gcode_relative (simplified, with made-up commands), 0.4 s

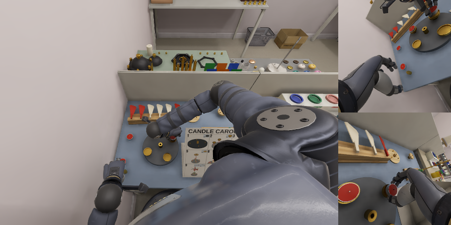R 383 -263 832, -14 -2 -99, 16 -99 0, 32, tips 15 21 124, 24 68 126, 7 68 126, -10 43 56, -22 41 51. L 341 55 905, 11 19 -98, -88 47 0, 52, tips 15 -13 125, 24 -80 126, 6 -80 125, -10 -41 66, -21 -39 59. Base. Head -35 55. Camera 109 -42 1575, 46 -33 -82, -58 -81 0

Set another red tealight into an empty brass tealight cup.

T1 G91 G1 X0.6 Y0.2 Z-5.7 A0.2 B-0.1 C0.0 S17.2
